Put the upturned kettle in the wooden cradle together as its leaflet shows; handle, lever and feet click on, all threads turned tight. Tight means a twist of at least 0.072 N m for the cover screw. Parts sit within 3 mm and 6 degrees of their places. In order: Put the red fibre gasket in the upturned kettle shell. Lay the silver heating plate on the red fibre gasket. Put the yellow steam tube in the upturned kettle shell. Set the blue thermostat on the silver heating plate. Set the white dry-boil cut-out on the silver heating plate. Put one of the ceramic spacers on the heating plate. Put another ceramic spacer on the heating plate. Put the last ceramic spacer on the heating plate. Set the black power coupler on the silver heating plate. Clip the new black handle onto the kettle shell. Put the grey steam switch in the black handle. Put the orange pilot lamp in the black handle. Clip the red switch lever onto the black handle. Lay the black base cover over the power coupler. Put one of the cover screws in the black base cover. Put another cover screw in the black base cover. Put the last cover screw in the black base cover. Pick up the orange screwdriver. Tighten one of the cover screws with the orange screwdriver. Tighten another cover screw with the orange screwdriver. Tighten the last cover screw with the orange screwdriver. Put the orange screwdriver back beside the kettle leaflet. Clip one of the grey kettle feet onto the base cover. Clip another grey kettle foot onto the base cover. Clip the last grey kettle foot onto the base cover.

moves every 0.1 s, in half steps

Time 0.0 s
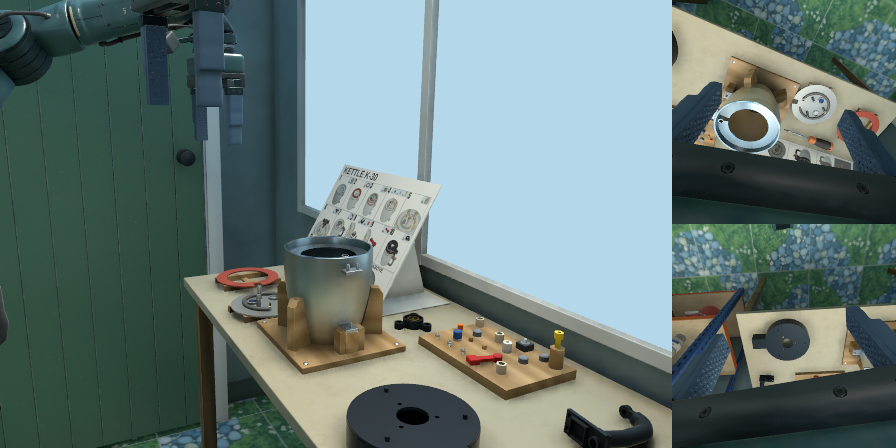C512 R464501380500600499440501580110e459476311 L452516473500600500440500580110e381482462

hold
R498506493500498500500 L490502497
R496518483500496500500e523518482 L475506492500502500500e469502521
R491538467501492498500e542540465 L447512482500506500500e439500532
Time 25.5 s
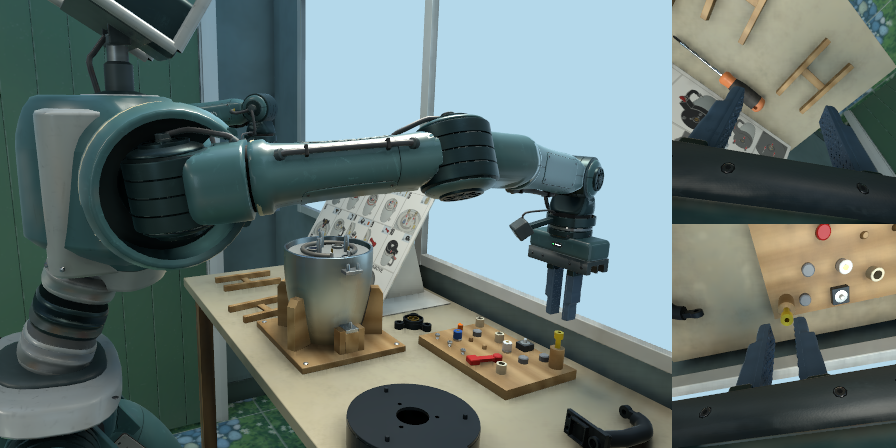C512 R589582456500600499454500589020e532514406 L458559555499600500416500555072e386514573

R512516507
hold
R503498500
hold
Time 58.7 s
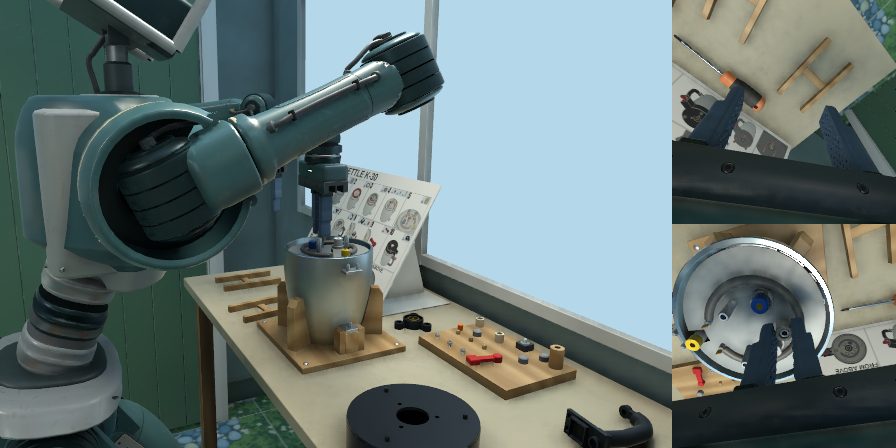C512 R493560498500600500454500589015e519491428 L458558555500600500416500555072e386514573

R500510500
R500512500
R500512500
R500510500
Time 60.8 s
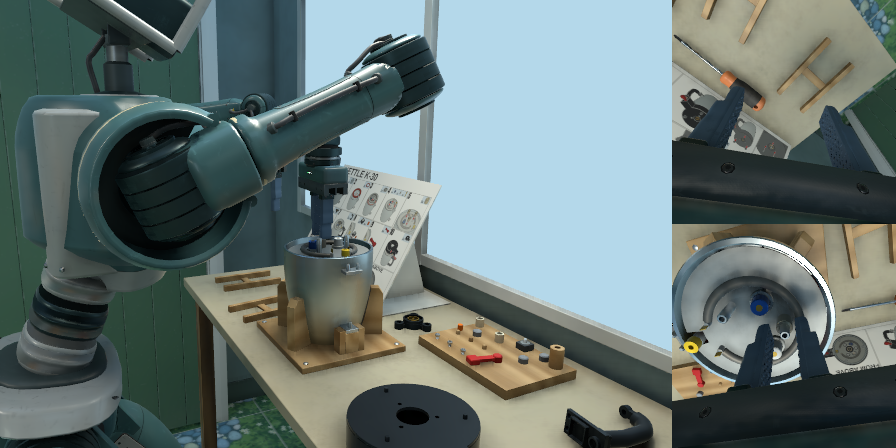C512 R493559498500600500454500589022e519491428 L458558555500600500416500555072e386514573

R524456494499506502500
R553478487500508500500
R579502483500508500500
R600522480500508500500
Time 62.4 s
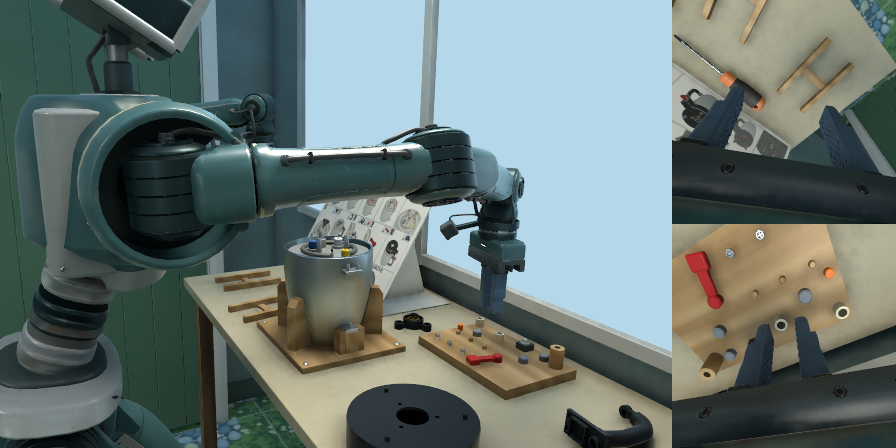C512 R570591481500600499476501597022e530520420 L458558555500600500416500554072e386514573

R524530497
R507512501
R502502501
hold
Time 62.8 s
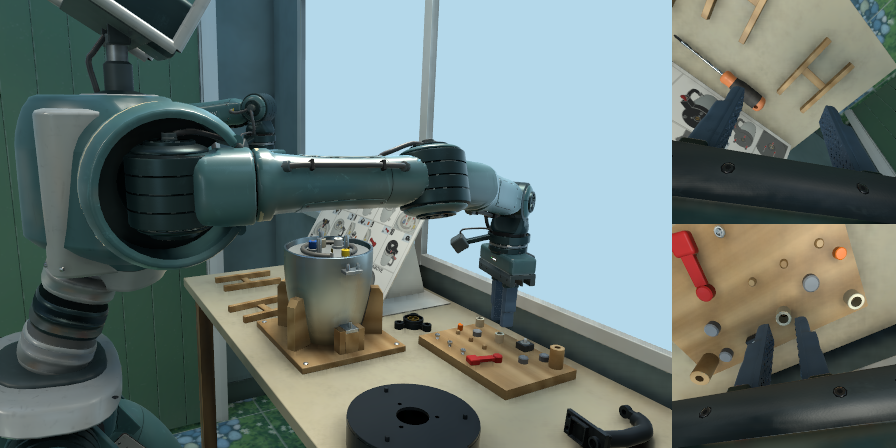C512 R573595480500600499478501598022e529523422 L458558555500600500416500555072e386514573

hold
R498508499
R498518499
R498524499
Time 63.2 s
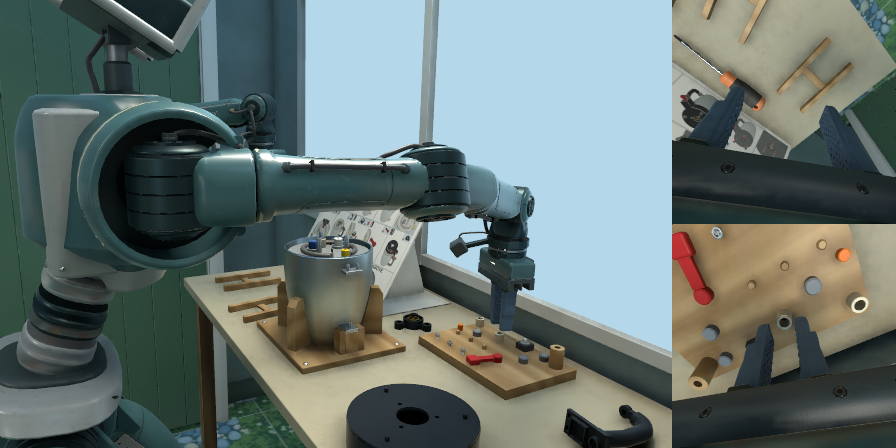C512 R573597480500600499478501598022e529524421 L458558555500600500416500555072e386514573

R497526500
R499522502
R500514500
R500508500
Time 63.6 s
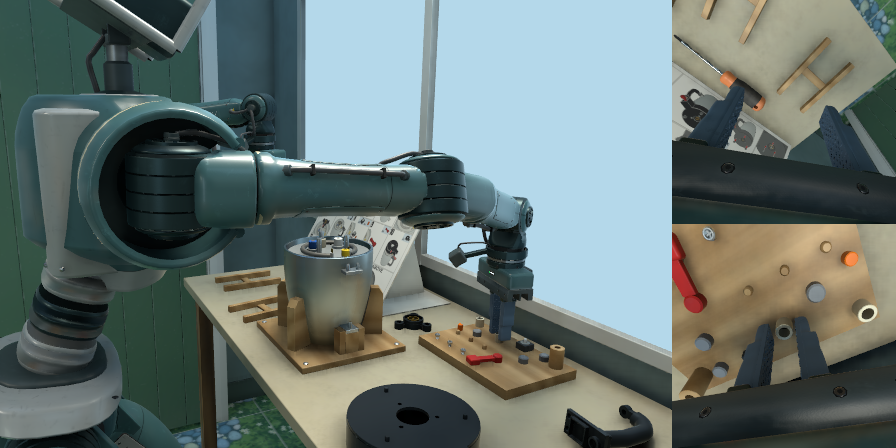C512 R572601480500600499478501598022e529526422 L458558555500600500416500555072e386514573

hold
hold
hold
R500498500500500500488
hold
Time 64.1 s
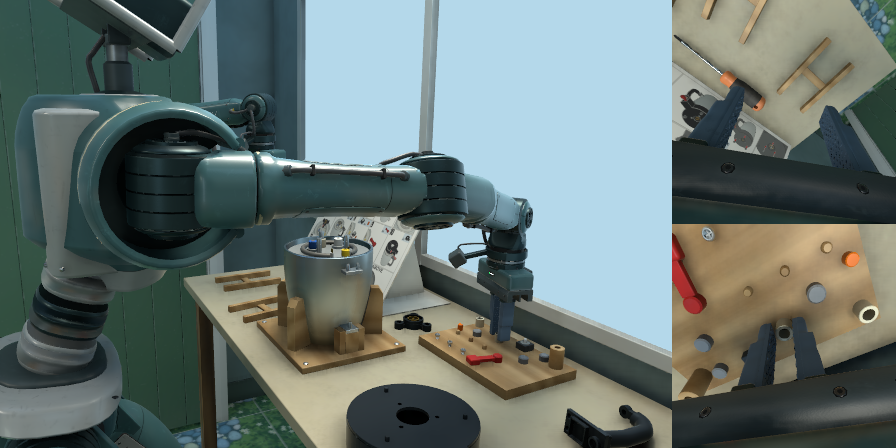C512 R572601480500600499478501598015e529527422 L458558555500600500416500555072e386514573

hold
hold
R500494500
R500480500
R492460501500504500500
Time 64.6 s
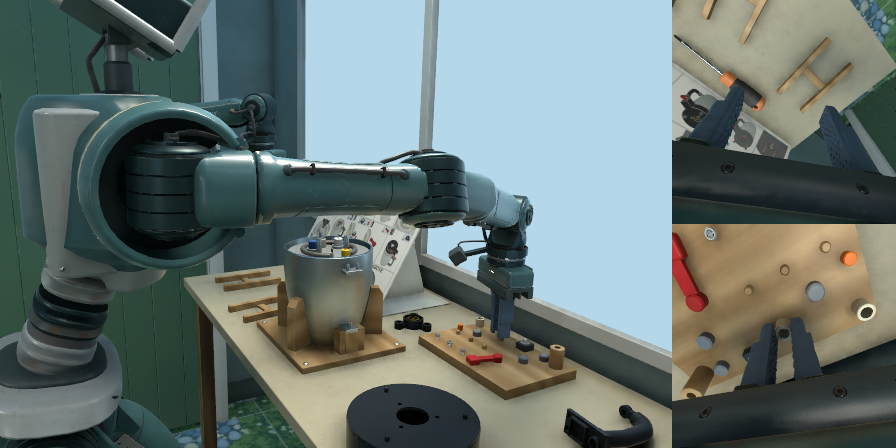C512 R572599480500600499478501598014e529526422 L458558555500600500416500555072e386514573

R476444503500512500500e507454482
R455432507500518500500
R431428510499518502500
R414430512499518502500
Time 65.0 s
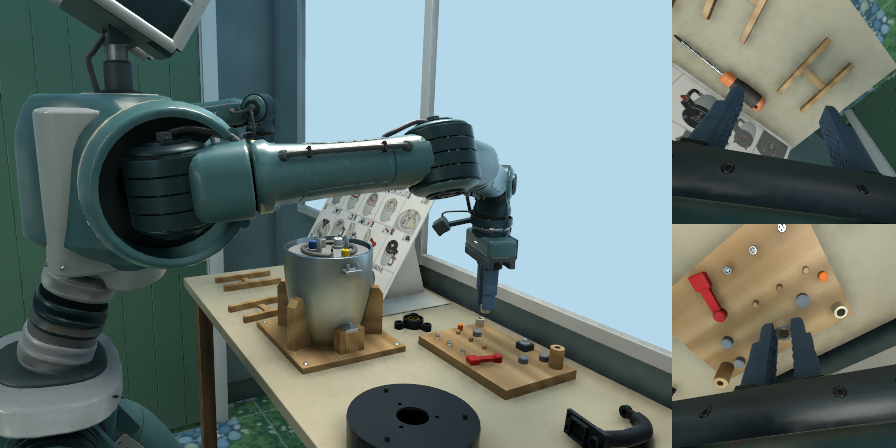C512 R563586482500600499489501599014e530514416 L458558555500600500416500555072e386514573

R409430512499518502500
R406432512500516503500
R405434514500516503500
R403438516499516502500e484446500
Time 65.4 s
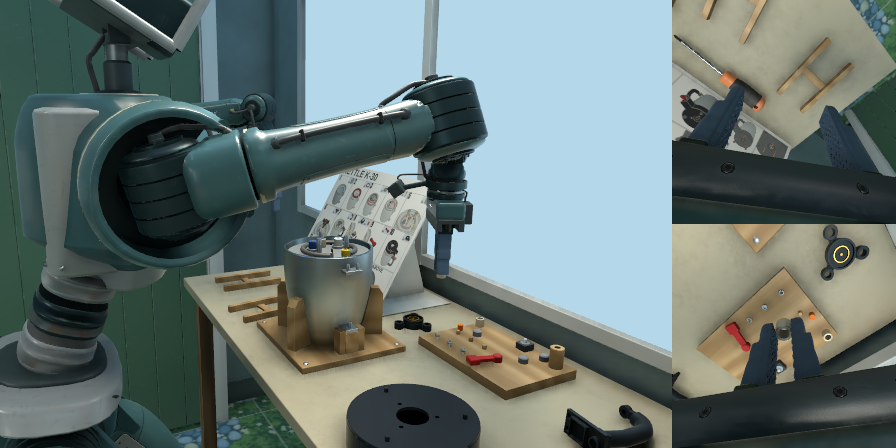C512 R544571485500600499502501600014e529503412 L458558555500600500416500555072e386514573

R402440517500516500500
R401442516500518500500
R401444516500518503500
R401452516500518503500
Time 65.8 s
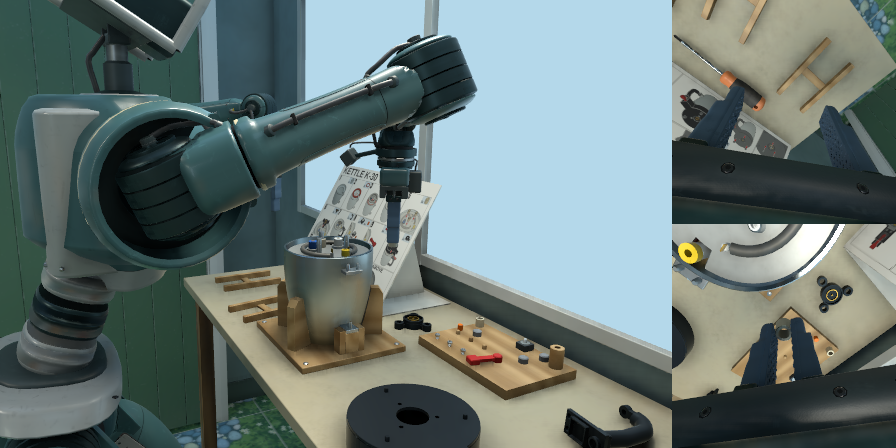C512 R522558488500600500515500599014e525492413 L458558555500600500416500555072e386514573

R405462514499520502500
R423478511499520502500
R450494510500518500500e483480517
R474504507500512500500e489488509
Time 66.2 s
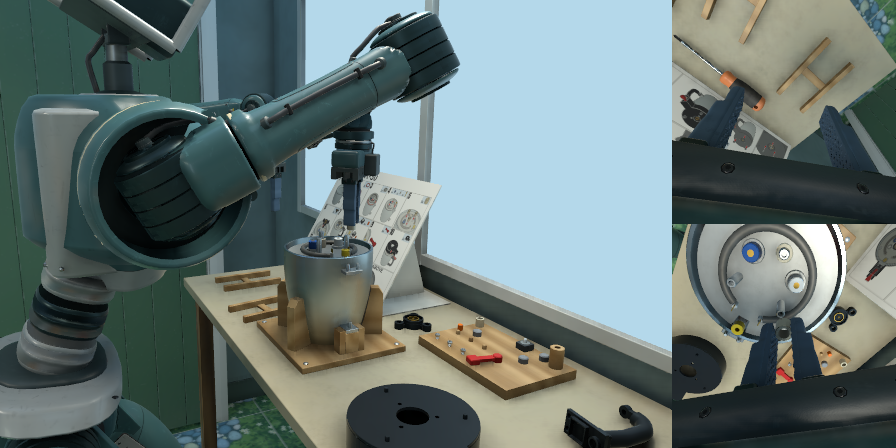C512 R506553491500600499529501596014e521486418 L458558555500600500416500555072e386514573

hold
hold
hold
hold
hold
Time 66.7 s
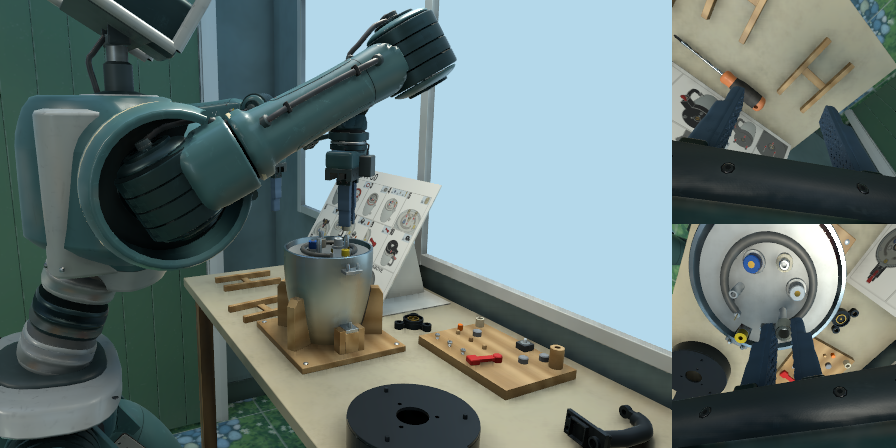C512 R504553491499600499531501595014e521486418 L458558555500600500416500555072e386514573

R501504498
R501508496502500501500
R500510497
R501510498
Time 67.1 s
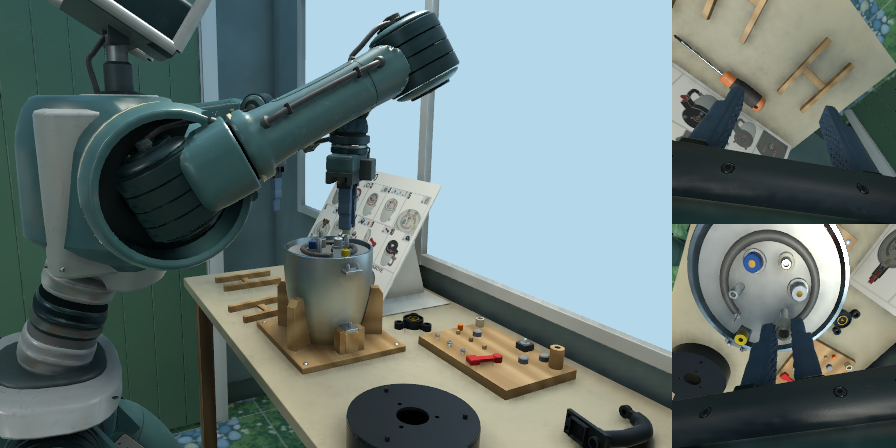C512 R505555490499600500531500595014e521486418 L458558555500600500416500555072e386514573

R500510500
R500512500
R500512500
R500512500
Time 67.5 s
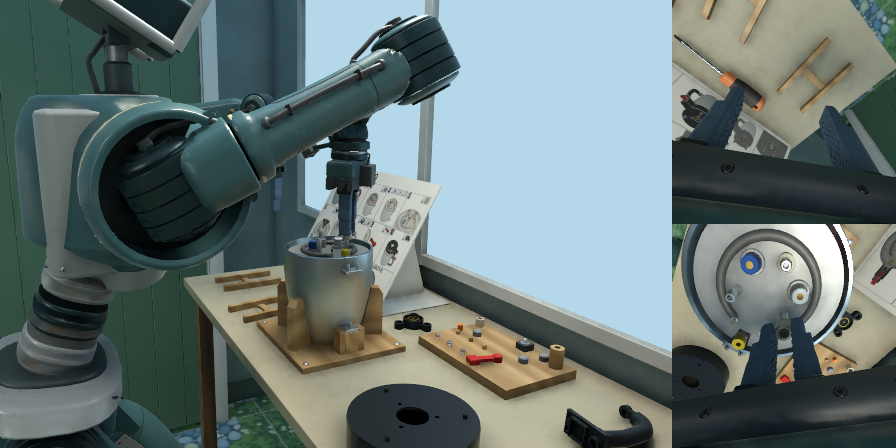C512 R505557490499600500531500595014e522488418 L458558555500600500416500555072e386514573

R500510500
R500510500
R500512500
R500512500
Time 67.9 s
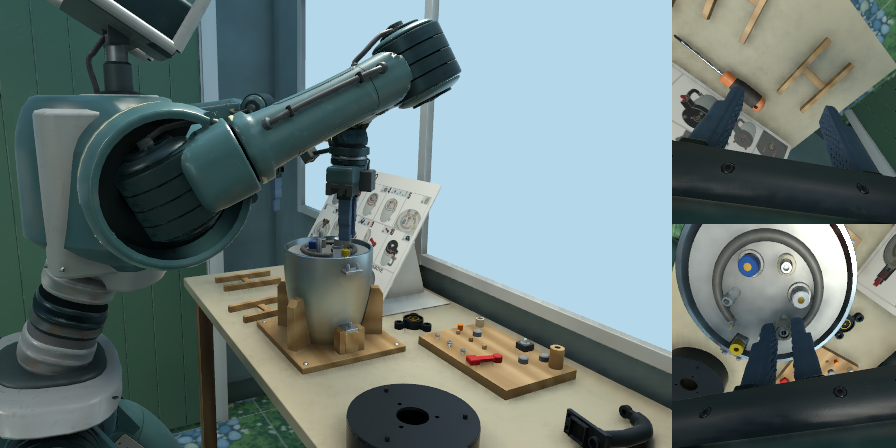C512 R505560490499600500530500595014e522489418 L458558555500600500416500555072e386514573

R500512500
R500510500
R500510500
R500510500
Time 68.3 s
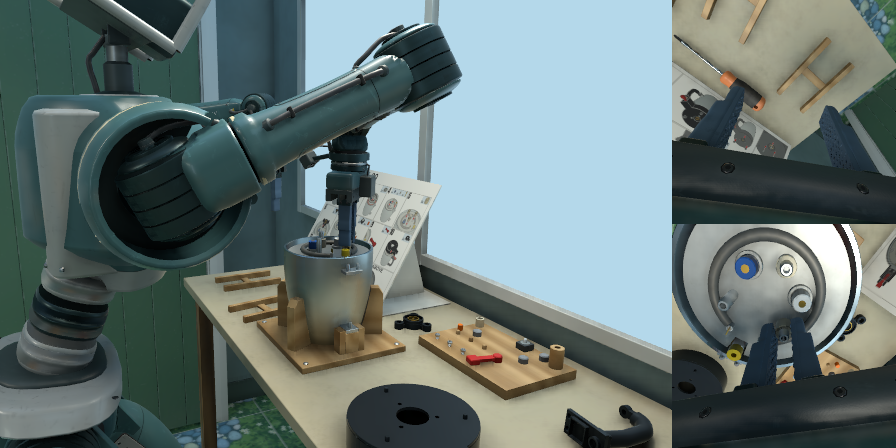C512 R505562490499600500530500595014e523490419 L458558555500600500416500555072e386514573

R500512500
R500510500
R500508500
hold
R500500500
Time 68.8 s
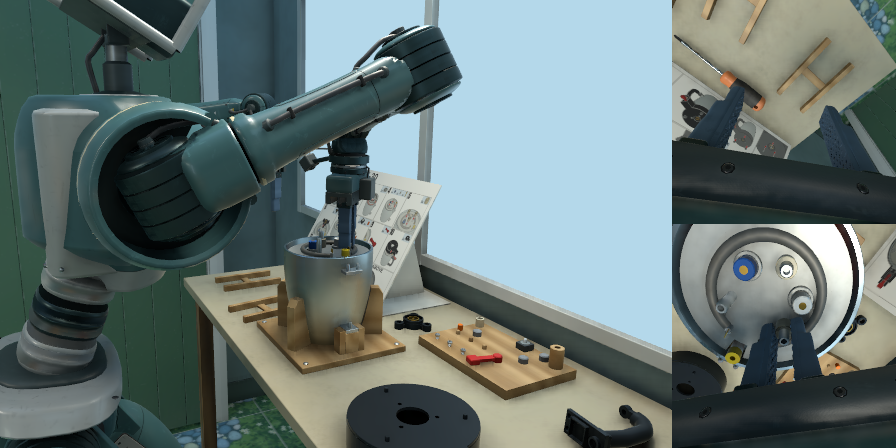C512 R505563490499600500531500595014e523490419 L458558555500600500416500555072e386514573

hold
hold
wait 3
R500500500500500500510
R500500500500500500507
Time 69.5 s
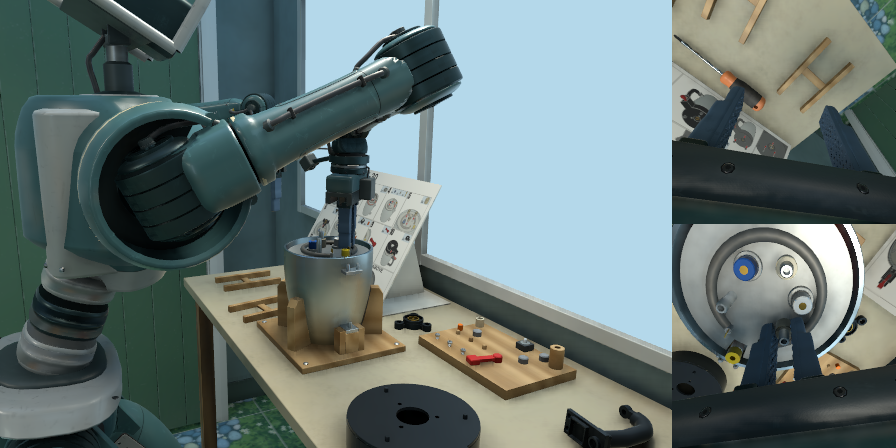C512 R505563490499600500530500595017e523490419 L458558555500600500416500555072e386514573

hold
hold
hold
R500490500
R500476500
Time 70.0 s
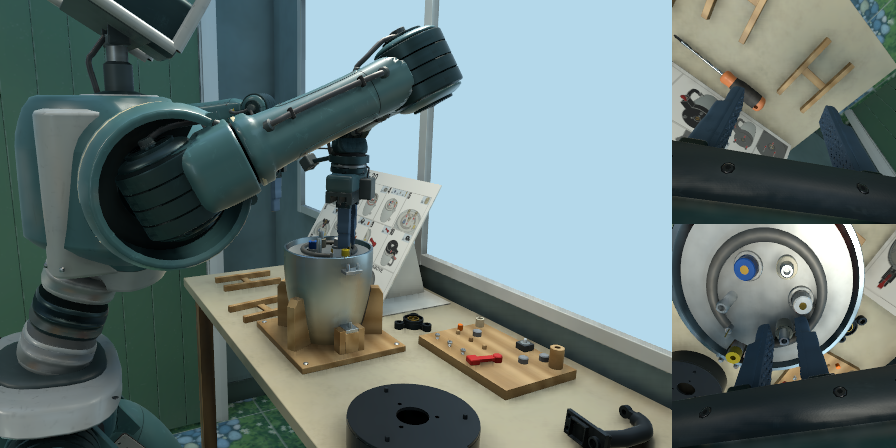C512 R505562490499600500530500595021e523490419 L458558555500600500416500555072e386514573

R503462500500498500500
R507456501500492500500
R527470502501484498500
R553498505501476498500
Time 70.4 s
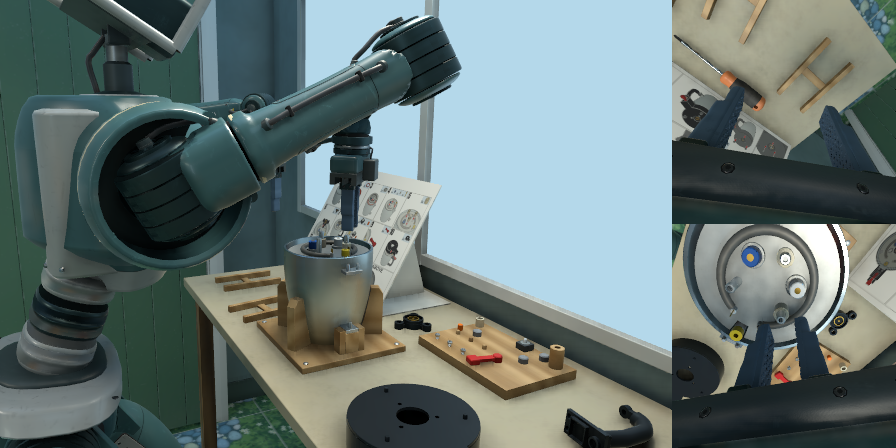C512 R507554491499600501525500597021e522488417 L457558555500600500416500555072e386514573

R579526509500472500500
R598544511500472500500
R605554512498474499500e515546510
R605560512498474499500e510546519
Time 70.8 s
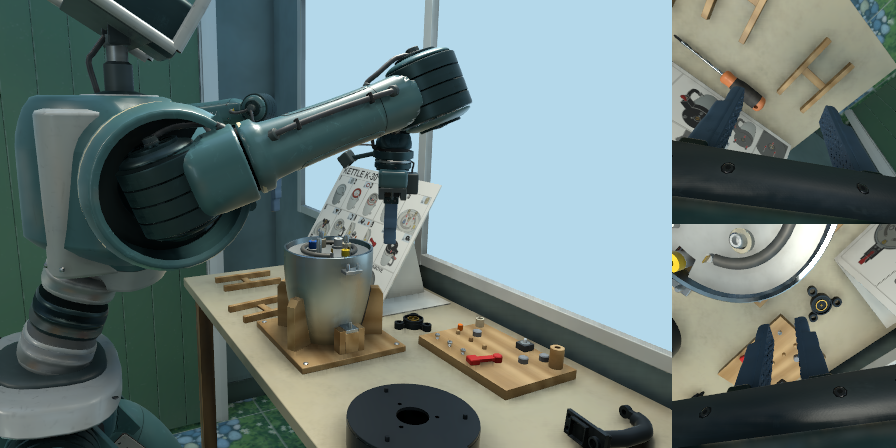C512 R527563493499600500505500600021e526497418 L458558555500600500416500555072e386514573

R602562512501476498500
R602566512501476498500
R602568512501476498500
R598572514501476498500
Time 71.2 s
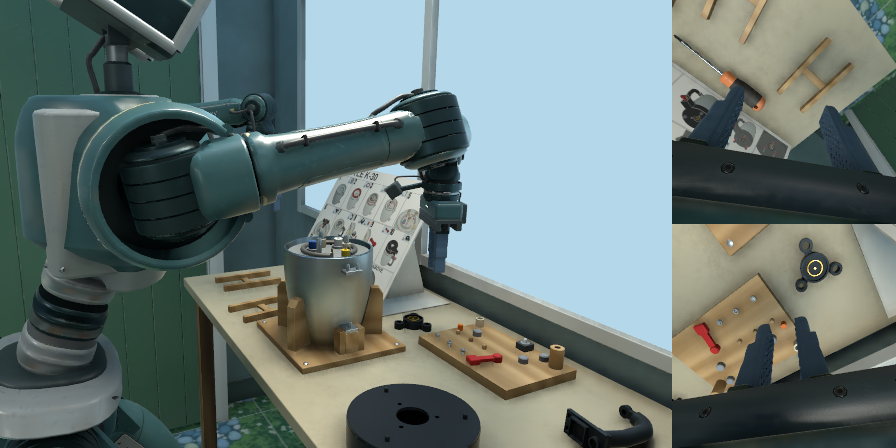C512 R548577495499600500486500599021e527510424 L458558555500600500416500555072e386514573

R589568512501476498500
R575562511501476498500
R560554509503478497500
R540544508501480496500
